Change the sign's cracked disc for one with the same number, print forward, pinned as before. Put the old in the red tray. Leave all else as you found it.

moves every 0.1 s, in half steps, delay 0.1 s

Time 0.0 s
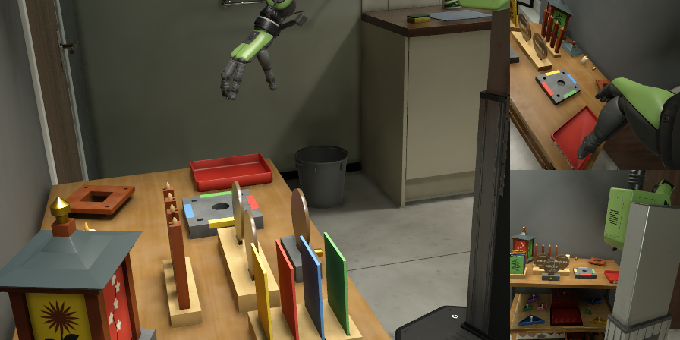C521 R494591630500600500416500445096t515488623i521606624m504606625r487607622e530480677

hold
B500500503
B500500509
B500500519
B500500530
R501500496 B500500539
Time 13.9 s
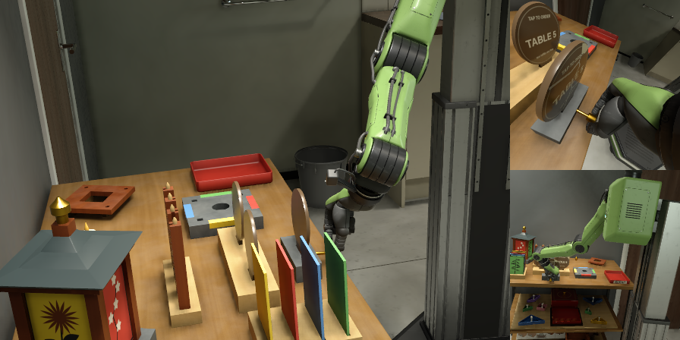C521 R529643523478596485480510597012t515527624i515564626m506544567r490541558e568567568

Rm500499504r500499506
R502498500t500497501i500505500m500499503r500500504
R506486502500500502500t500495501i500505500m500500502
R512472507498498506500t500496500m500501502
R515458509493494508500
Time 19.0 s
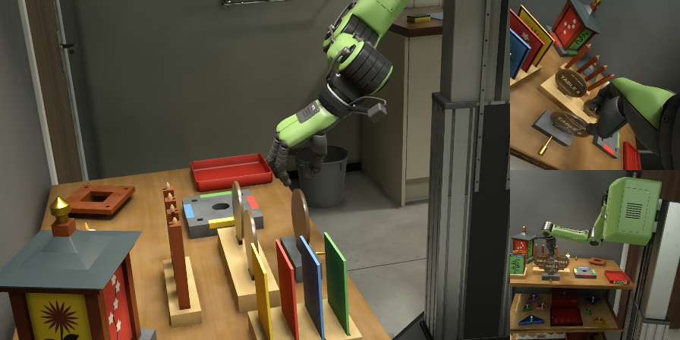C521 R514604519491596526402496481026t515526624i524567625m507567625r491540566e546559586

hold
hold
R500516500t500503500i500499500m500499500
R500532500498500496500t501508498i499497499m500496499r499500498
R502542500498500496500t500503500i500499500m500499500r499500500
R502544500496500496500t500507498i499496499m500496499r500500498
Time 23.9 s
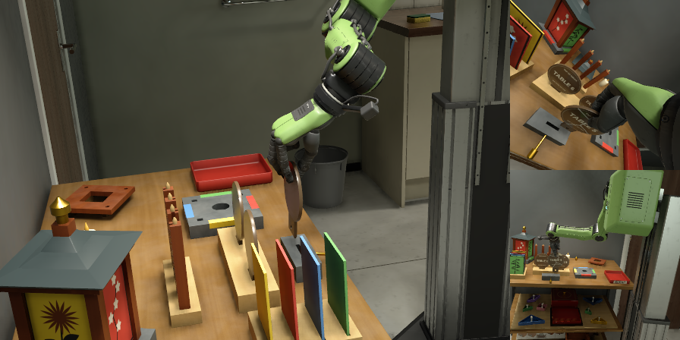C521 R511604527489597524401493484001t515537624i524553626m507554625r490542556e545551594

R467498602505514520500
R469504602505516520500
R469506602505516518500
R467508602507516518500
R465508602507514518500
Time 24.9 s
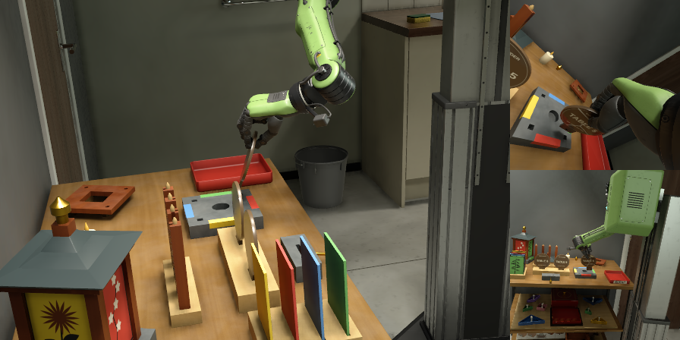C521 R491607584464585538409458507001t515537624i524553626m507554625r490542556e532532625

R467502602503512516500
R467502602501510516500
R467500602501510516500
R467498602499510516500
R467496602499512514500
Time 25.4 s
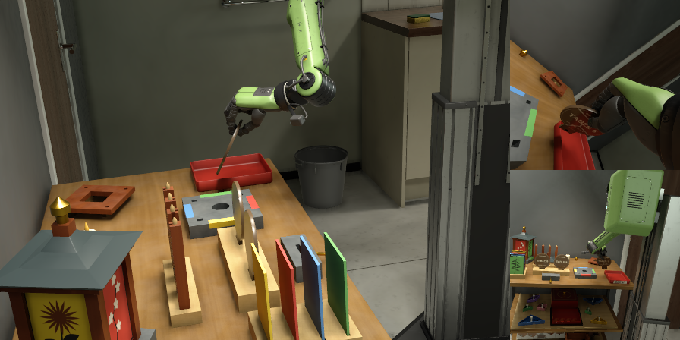C521 R483607608457579543416447514001t515537624i524553626m507554625r490542556e531526632

R467498600499512514500
R470498594497512512500
R477502573497512510500
R485504549498510506500
R494504524
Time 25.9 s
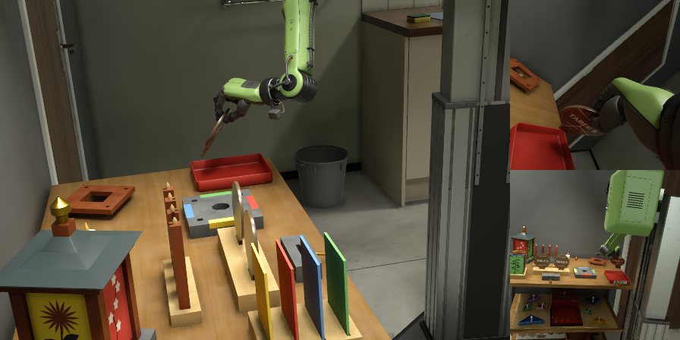C521 R475607633453575546425438523001t515538624i524553626m507554625r490542556e532523638

hold
hold
hold
hold
hold
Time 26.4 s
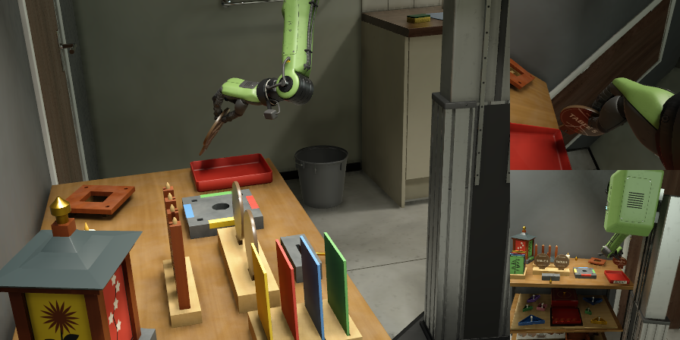C521 R474608636453575547426438525001t515538624i524553626m507554625r490542556e533523639

hold
R500498500
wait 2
R500514500498502498500
R498530500498506494500
R500542500497508492500t504517494r500501500
R500544500497508490500
R500538498497506492500
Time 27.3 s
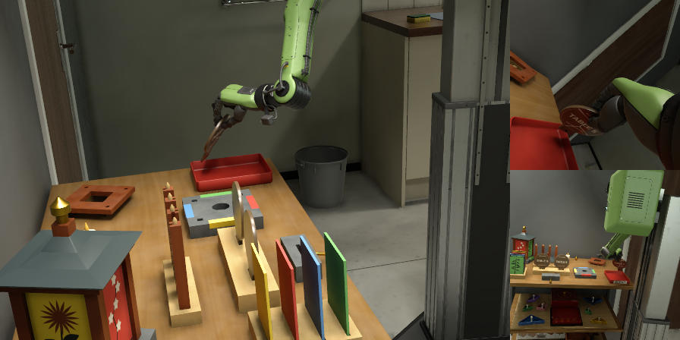C521 R474614636458578547424442530001t515538624i524553626m507554625r490543556e536530638

R500530500496504494500t502513496i499492498m499495498
R502518500498502496500t501504499i500497499m500498499
Rt500499500i499500500m500501500
Rt500498500i499503500m500502500
Rt500497499i500505500m500503499
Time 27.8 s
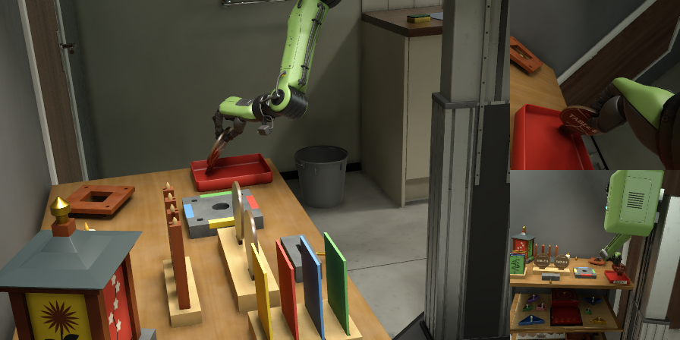C521 R474620636463580547423445533004t515536625i524554626m507555625r490543556e538534637

Rt500496500i500507501m500504500
Rt500495500i500508499m500506500r500498504
Ri500504499r500497506
Rr500498508
hold
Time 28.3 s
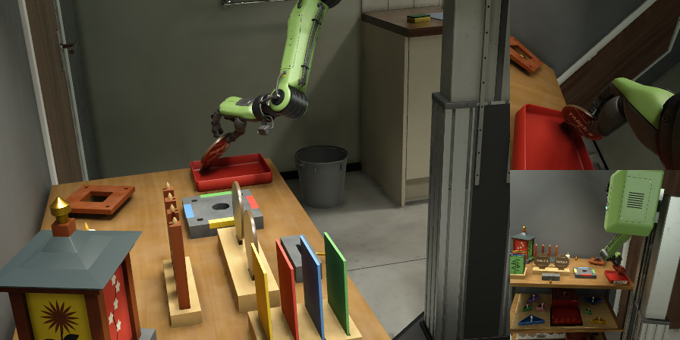C521 R474620636463580547423445533017t515530624i524562626m506562625r490541560e538534637

Rr500500504
hold
hold
R510508495498502498500t500491500i500509500m500509500
R521516491498504496500t500486500i500514500m500514500
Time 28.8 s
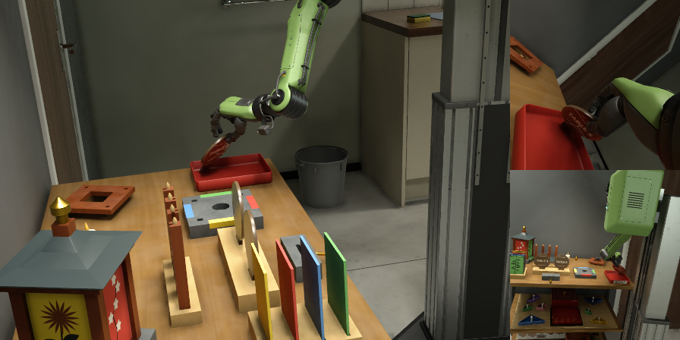C521 R474620636463580547423445533019t515529624i524563626m506563625r490540566e538534637

R527520488498504496500
R527520488498504496500t500493500
R527522488496504494500t500497500
R527522490496502494500
R525520490496502494500t500501500
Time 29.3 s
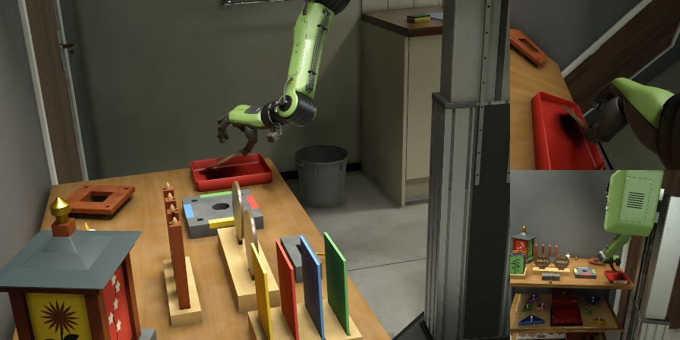C521 R481626633468583546422450537047t515514625i524576626m506576625r490540566e540538636

R527522488498504494500t500503500
R527522488498504494500
R525520490498504496500
R525520490496504496500
R523518491498504496500
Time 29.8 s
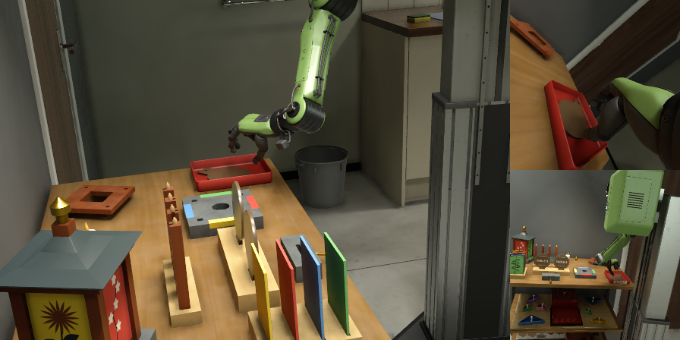C521 R488631630474585545421454540044t515517625i524576626m506576625r490540566e543542636

R514510493
hold
R502502500
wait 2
R500500500
R499494490496496500500t500508500i500494500m500492500
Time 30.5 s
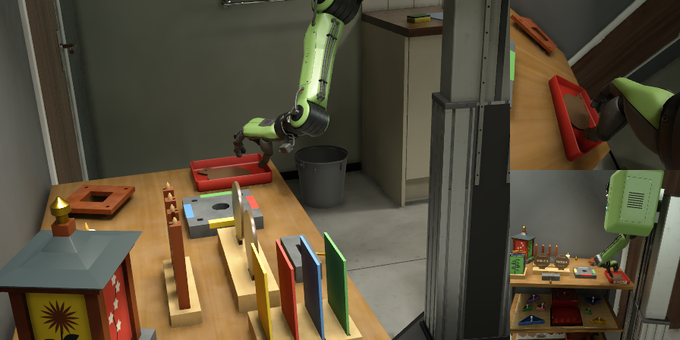C521 R490633629476586545420456542044t515517625i524576626m506576625r490540566e545544635

R496486474492490501500t500510500m500490500
R493478455486484501500t500505500i500494500m500495500
R490478435480478499500t500504500i500495500m500497500
R491480423476476496500t500504499i500496499m500498499
R491482419474476494500t500502500i500498500m500498500
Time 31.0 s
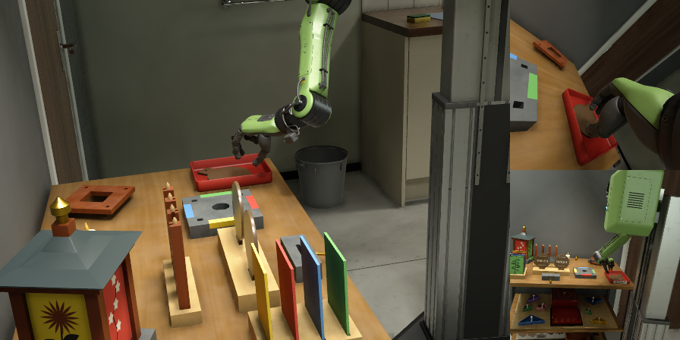C521 R488629615471591529414462535026t515526624i524567625m506567625r490540566e539537636

R491480417474474494500t500505499i500497500m500498500
R492478415474474494500t500499500i500501500m500501500
R492476413474476494500t500499500i500500499m500500501
R490472409472476492500i500501500
R490470407472474492500
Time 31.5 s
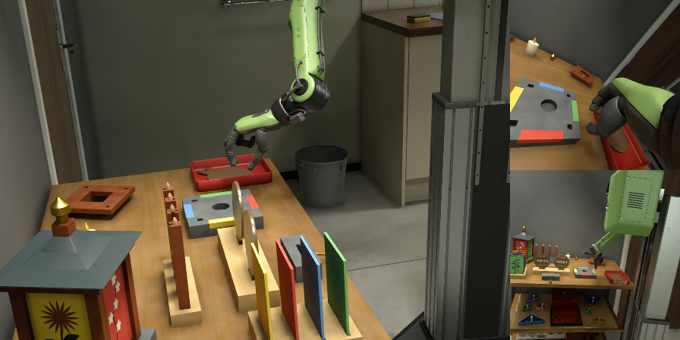C521 R486623591473596500406474522024t515527624i524566625m507567626r490540566e531527632

R490468405474476492500m500500499
R488466405476478492500
R488464403476478492500
R490464403479478491500
R492464403479478489500
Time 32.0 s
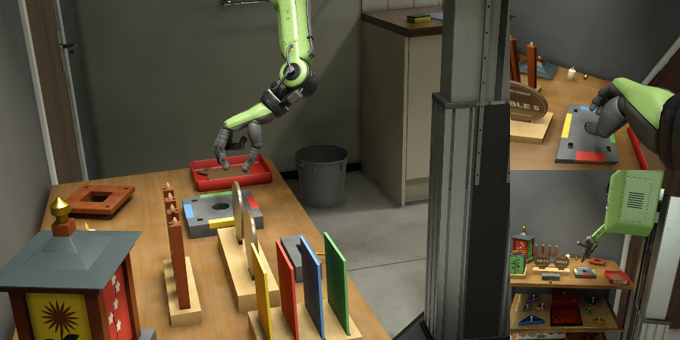C521 R484614565483595474401484506024t515527624i524567625m506566625r490540566e524517623

R494464403477478486500
R496464404477480484500
R498466408477480484500
R500470414479480483500
R500476432481482485500
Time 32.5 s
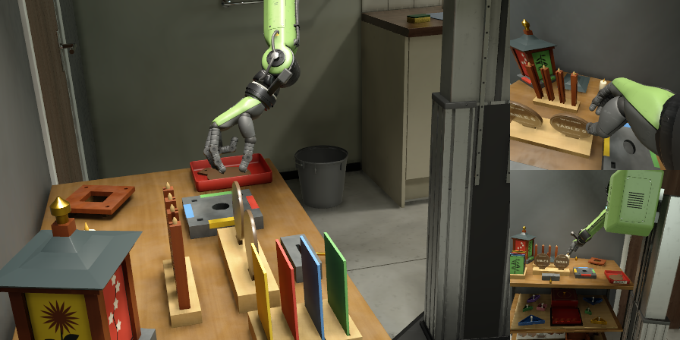C521 R484606543501590456401496491024t515527624i524567625m506567625r490540566e521511614

R503486454487486489500
R504494474490492493500
hold
hold
hold
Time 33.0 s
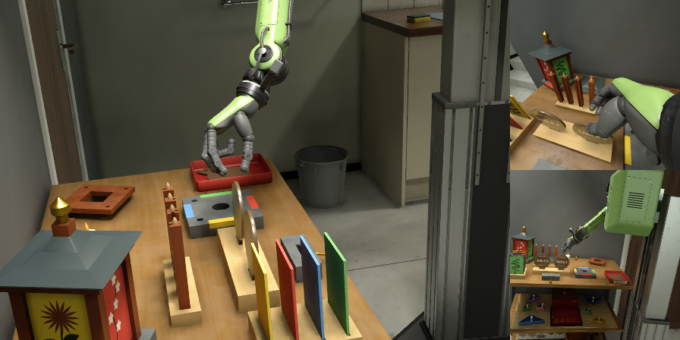C521 R485604534512585449402503482024t515527624i524567625m506567625r490540566e521512612

hold
R500500500
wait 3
R500514500498500502500m500501500
R502530500496500504500t500504499i500497499m500499500
R504542500t500501500i500499500
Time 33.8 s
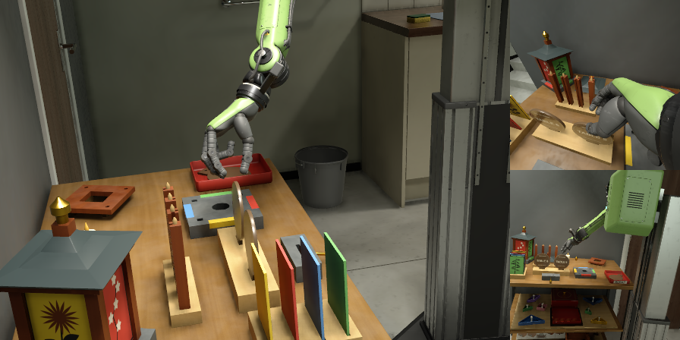C521 R485607534511584448402501482023t515528624i524566625m506567625r490540566e523518615

R504544498498500502500t500504500i500498500
R504540498498500502500t500508498i499496499m500496499r500500497
R502530498t500499500i499500500m500500501r500500501
R502516498i500502501r500500501
hold
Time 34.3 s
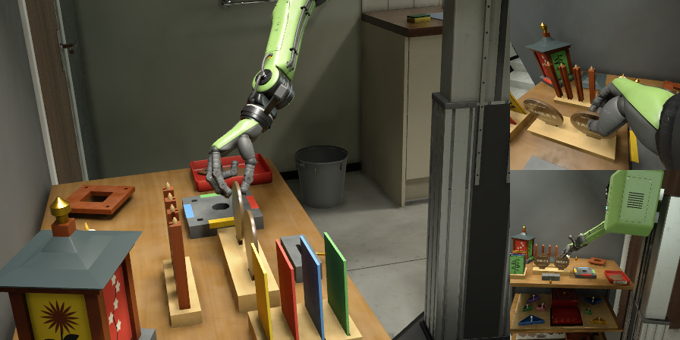C521 R485615533510584446402500482017t515532623i523564625m506565625r490540565e529530617

R500500500
Rt500503501i500495500m500495500
Ri500493500m500494500
Rt500505500i500493499m500494499
Rt500506500i500493500m500494500
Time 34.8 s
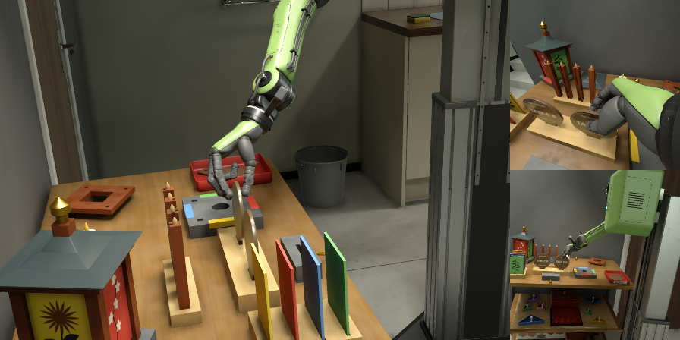C521 R485615533510584446402500482014t515532625i524560626m506561626r490540566e529531617

Rt500505500i500494500m500494500
Rt500505500i500494500m500495500
Rt500505499i500495499m500494499
Rt500507497i499496498m500497498
Rt501514495i498494497m499495497r500500497
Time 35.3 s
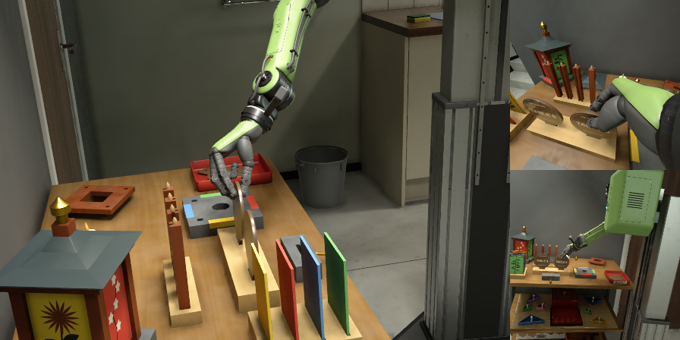C521 R485615533510584446402500482003t515536625i524553626m507554626r490540566e529531617

Rt502520492i498491496m499493495
Rm499492496r500500497
Rr500500497
hold
Rr500500497
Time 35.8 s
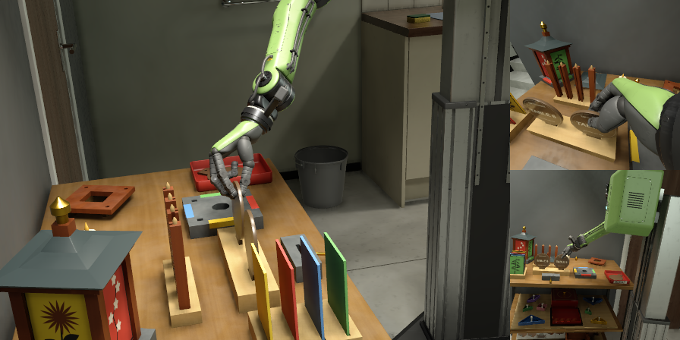C521 R485615533510584446402500482001t515538624i525553625m506554625r490540561e529531617

hold
Ri497491496r500501497
hold
hold
Rr500501498
R502500502
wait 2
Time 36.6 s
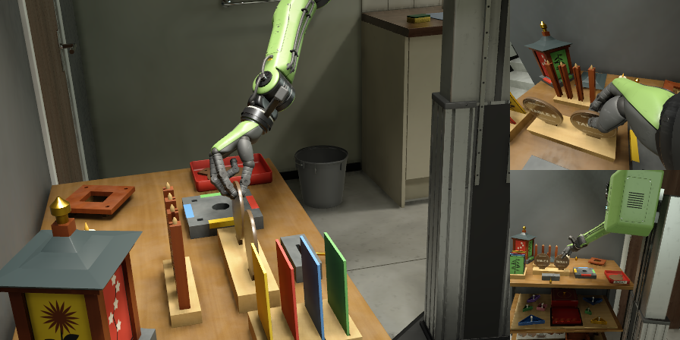C521 R485616533510584446402500482001t515538624i524553625m506554625r490542556e529531617

hold
R500494500
R500482500e500482500
R502466500e502468500
R502460500e502460500
R502464500e500466500
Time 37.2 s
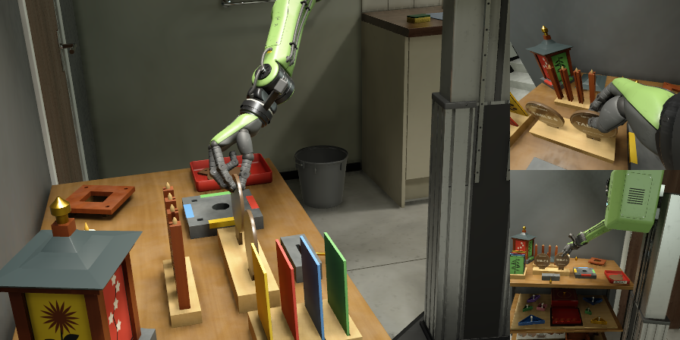C521 R485611533510584446402500482001t515538624i524553625m506554625r490542556e529527617

R502480500e500480500
hold
R500500500
hold
hold
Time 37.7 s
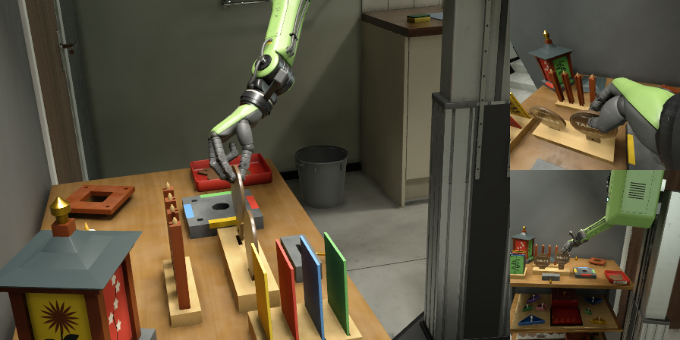C521 R485607533510584446402500482001t515538624i524553625m506554625r490542556e529523617

R519488491
R539478481500502500500
R564474468502502500500
R585474459502504500500t504518493r500501500
R593472458
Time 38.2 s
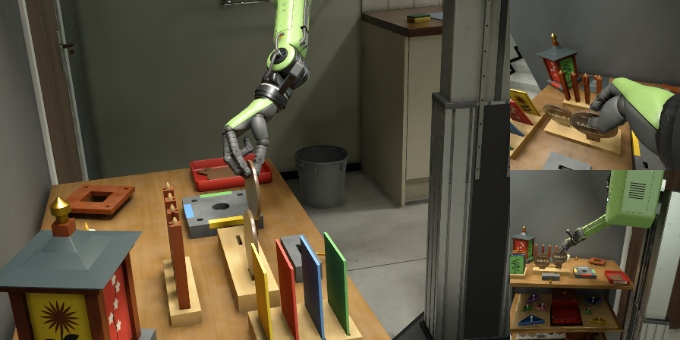C521 R495603528509584447401500483001t515538624i524553625m506554625r490542556e528521617

R589472462500504500500
R570478473
R547484481
R525492492
hold
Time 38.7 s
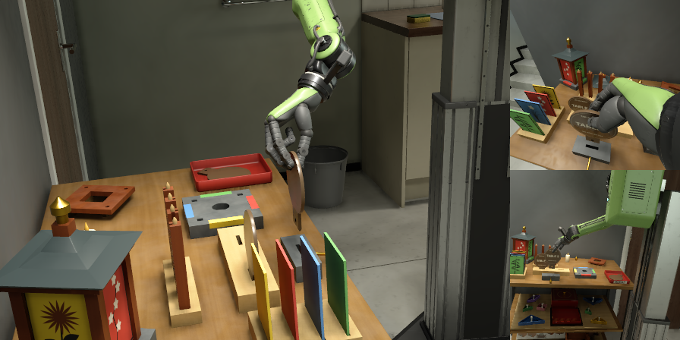C521 R513598521507584447401500486001t516538624i524553625m506554625r490543556e531526616

R502500500
hold
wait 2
R500500500
hold
R500500498
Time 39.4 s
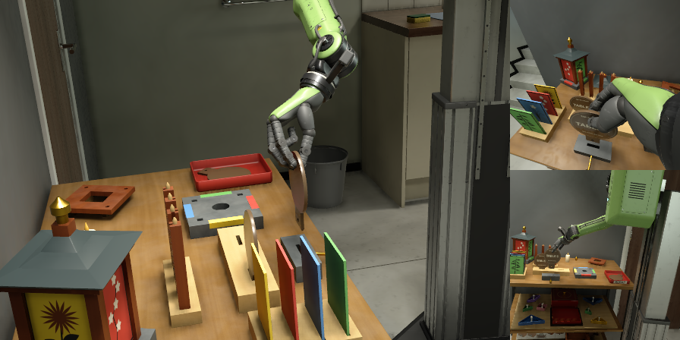C521 R513598520508584447401500486001t516538624i524553625m506554625r490543556e531526616

hold
hold
hold
R500504502
R500518502e502518500
R500532500e500534500
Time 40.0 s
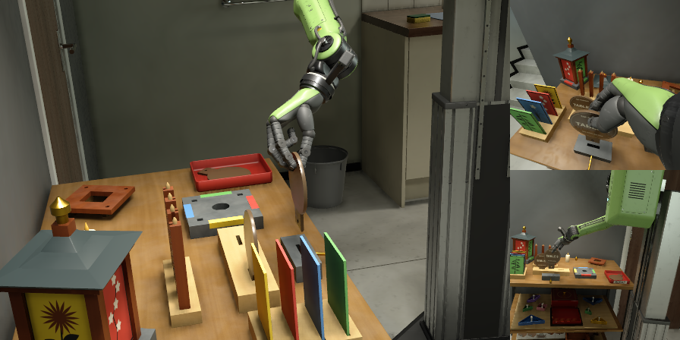C521 R513599520508584447401500486001t516538624i524553625m506554625r490543556e532528616

R502540500e500542500
R502534500e498536500
R502522500e498524500
hold
hold
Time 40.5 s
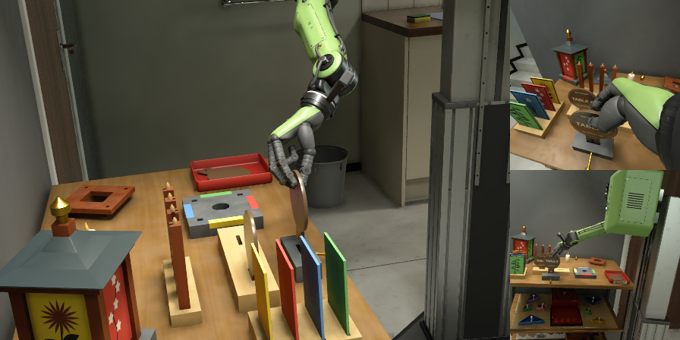C521 R513607520508584447401500486001t516538624i524553625m506554625r490543556e532535616

R500498502
hold
hold
R500502498
R502508498502500502500
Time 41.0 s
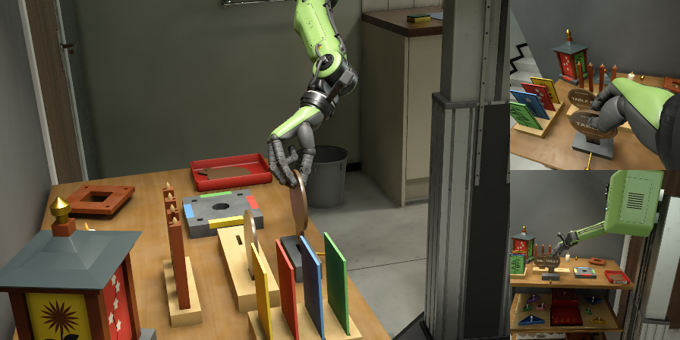C521 R513607520508584447401500486001t516538624i524553625m506554625r490543556e532535616

R502510498504500502500
R502510498
R500510498
R500512500
R500510500500500500500
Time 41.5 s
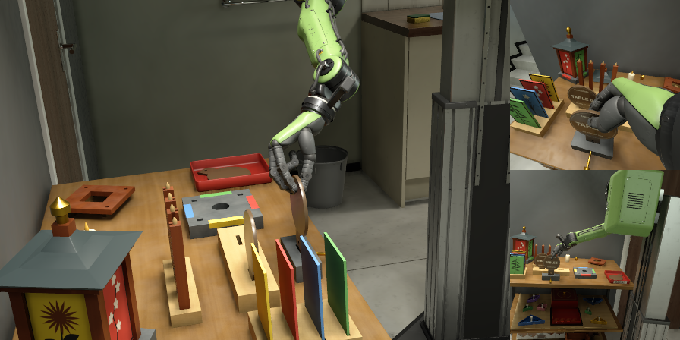C521 R513609520507585449401500486001t516538624i524553625m506554625r490543556e534538616

R500504500500500500500
hold
hold
hold
R500508500
R500518498502500500500
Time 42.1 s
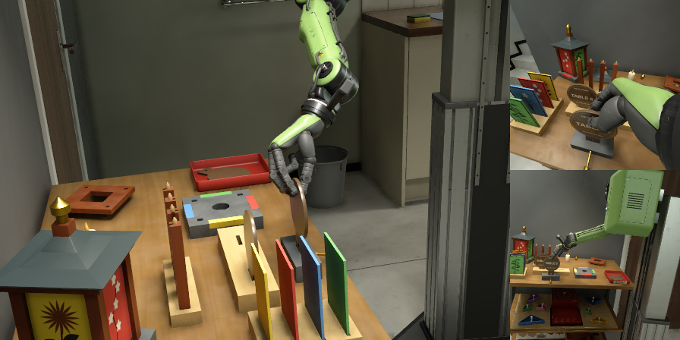C521 R513610520507586449401500486001t516538624i524553625m506554625r490543556e534539616

R500522498t503518493i497490496m499491495
R500520498502500498500
R500512498
R500504500
hold
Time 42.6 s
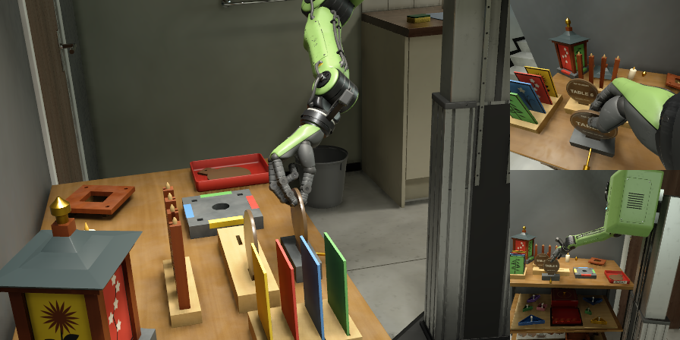C521 R513615519508586450401501486001t515538624i524553625m506554625r490543556e538544615

hold
hold
Rt502511497i499494498m500495498
R502500500t500502500i500499500m500499500
Rt500499500i500501500m500501500
Rt500498500i500502500m500502500
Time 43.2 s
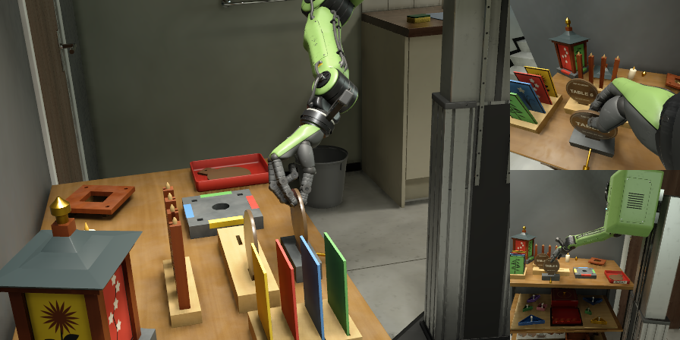C521 R513615519508586450401501486003t515536625i524554626m506555626r490543556e538544615

Rt500497499i500504499m500504499
Rt500494500i500508500m500507500r500499502
Rt500491500i500512500m500511500r500499505
Rr500497506
Rr500498506
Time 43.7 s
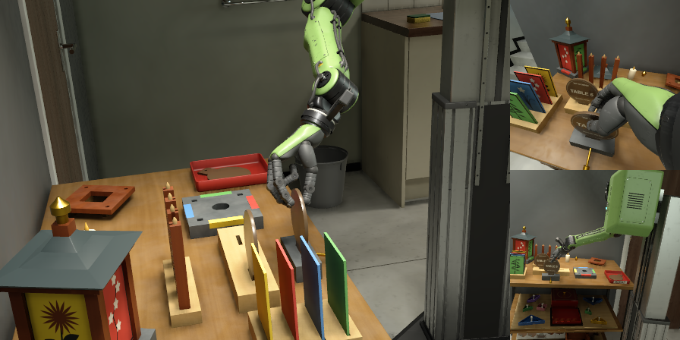C521 R513615519508586450401501486018t515530624i524563625m506563625r490542558e538544615

Rr500499505
hold
Rr500500502
hold
hold
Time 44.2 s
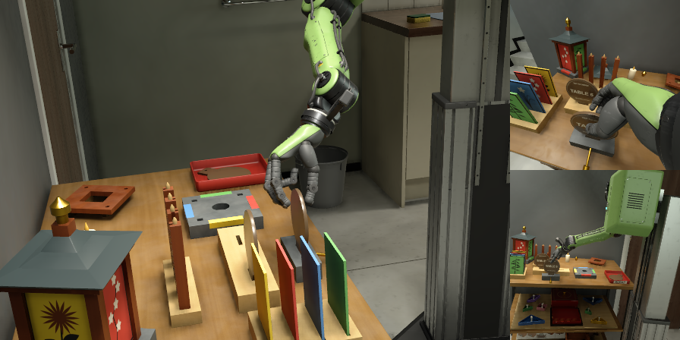C521 R513615519508586450401501486027t515526624i524568625m506568625r490540566e538544615

hold
R500494500
R500480500e500482500
R500466500e502466500
R500458500e502458498
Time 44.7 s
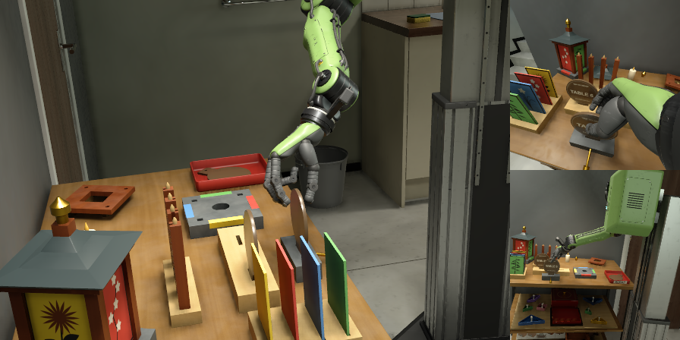C521 R513614520508586450401501486027t515526624i524568625m506568625r490540566e537542615

R500464500e500464500
R500478500e500478500
hold
hold
hold
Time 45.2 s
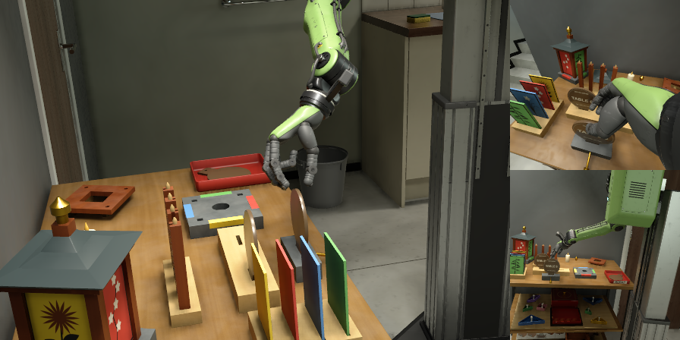C521 R513606520508586450401501486027t515526624i524568625m506568625r490540566e538535615

hold
hold
R500486500500498502500t500497500i500502500m500503500
R500474500
R500480500498500502500t500498500i500502500
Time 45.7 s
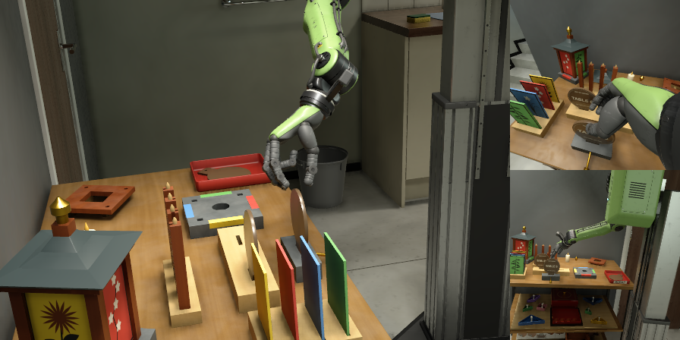C521 R513605520508586450401500485030t515524624i524569625m506569625r490540566e536533615

hold
R500498500500500500500
hold
hold
Rt500496501i499505501m500496498
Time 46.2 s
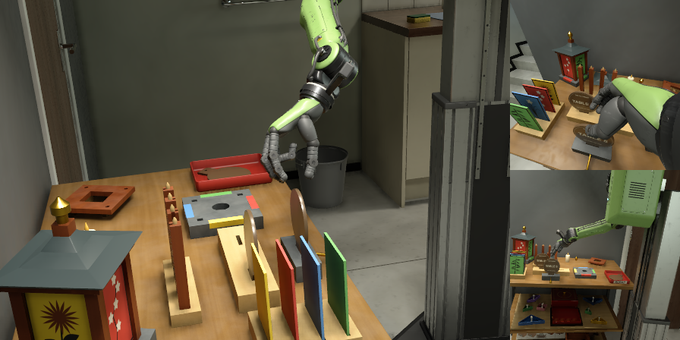C521 R513603519507586449401500485032t515523624i524570625m506571625r490540566e536532615

R502500500t500486502i497517502m499483487
Rt500474501i496527501m499475469
Rt501472498i495525498m500479460
Rt501479497i494517496m501491469
Rt500489497m501499482
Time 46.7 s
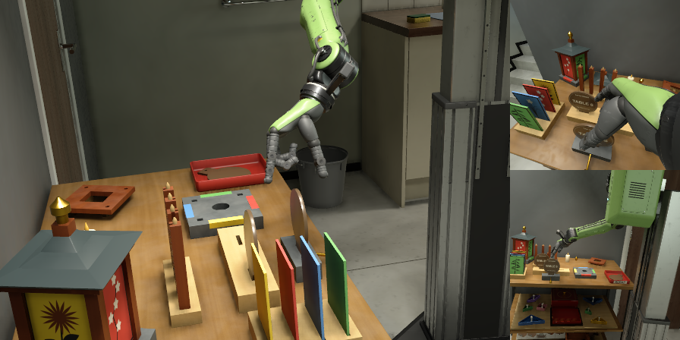C521 R513603520507586450401500485064t515493624i518600626m506543583r490540566e536532615

Rm501500492
Ri499503499m500500496
hold
hold
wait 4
R504500502502508500500t500509501i500496501
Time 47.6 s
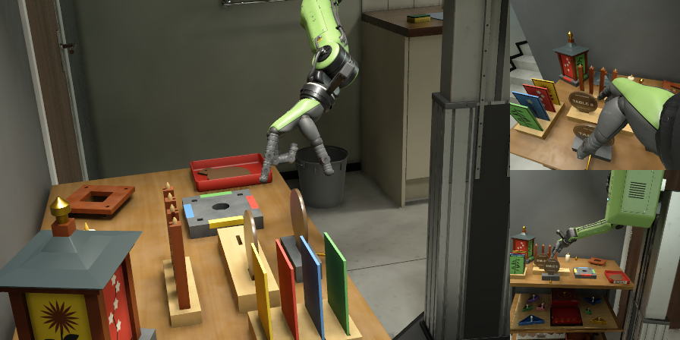C521 R513603520507586449401500485071t515488623i515605624m506543575r490540566e536532615

R508500503502518498500t500517502i500489502
R516498503502528496500t500516501i500488501
R520496505504534494500t500513500i500487500
R522496507506536494500t500512500i500489500
R522494507506538494500t500513500i500488500
